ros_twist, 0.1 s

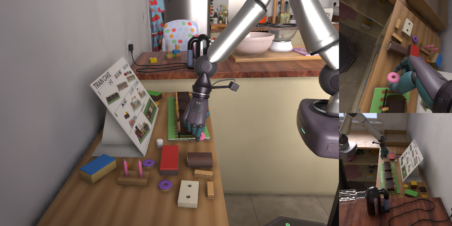R 477 60 56, 5 -37 -93, 15 92 -36, 21, tips 15 21 124, 15 71 125, 6 44 68, -10 41 61, -22 40 55. Base. Camera 355 858 494, 26 -88 -40, -96 -26 -4

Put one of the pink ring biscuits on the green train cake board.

twist: {linear: {x: -0.018, y: -0.024, z: 0.004}, angular: {x: -0.28, y: -0.56, z: 0.32}}
gripper: {position: 0.006}
thumb: {thumb_x: 0.000, thumb_y: 0.000, thumb_z: 0.000}
index: {index_x: 0.000, index_y: 0.000, index_z: 0.000}
middle: {middle_x: 0.000, middle_y: 0.000, middle_z: 0.000}
ring: {ring_x: 0.000, ring_y: 0.000, ring_z: 0.000}
little: {little_x: 0.000, little_y: 0.000, little_z: 0.000}
cmd_vel: {linear: {x: 0.000, y: 0.000}, angular: {z: 0.00}}
